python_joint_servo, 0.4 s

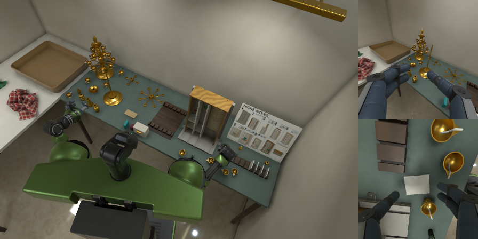R joints 37 5 105 19 -74 151, 476 -470 858, 0 0 -100, -99 13 0, 76, tips 0 -47 145, 12 46 146, -12 47 147. L joints 49 11 141 70 -97 76, 501 436 1221, 91 25 -35, 26 -96 -1, 34, tips 0 26 145, 12 -25 147, -12 -25 146. Torso joints 633. Base. Camera -217 -183 2276, 56 2 -83, 14 -99 6
right.servo_j([0.638, 0.079, 1.828, 0.336, -1.286, 2.643])
right.gripper.move(0.076)
right.move_thumb(0.000, -0.047, 0.145)
right.move_index(0.012, 0.046, 0.146)
right.move_middle(-0.012, 0.047, 0.147)
left.servo_j([0.854, 0.192, 2.465, 1.223, -1.694, 1.326])
left.gripper.move(0.034)
left.move_thumb(0.000, 0.026, 0.145)
left.move_index(0.012, -0.025, 0.147)
left.move_middle(-0.012, -0.025, 0.146)
torso.move(0.633)
base.move(0.000, 0.000, 0.000)

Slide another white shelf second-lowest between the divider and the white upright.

right.servo_j([0.628, 0.080, 1.817, 0.324, -1.271, 2.659])
right.gripper.move(0.077)
right.move_thumb(0.000, -0.048, 0.145)
right.move_index(0.012, 0.047, 0.146)
